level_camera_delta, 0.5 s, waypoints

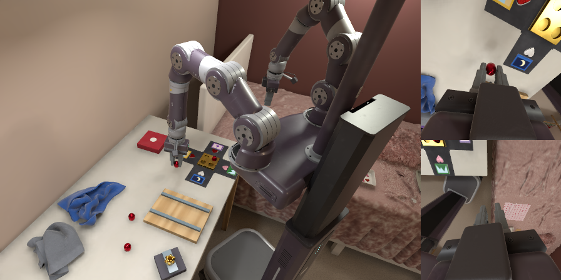R 326 640 1089, 0 100 0, 17 0 98, 20. L -74 834 843, 0 100 -1, 99 0 -16, 23. Base. Camera 1676, 6 63 77, 100 -9 0

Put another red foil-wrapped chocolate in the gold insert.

R500500500500500500500 L615505605501521500499 B500500500
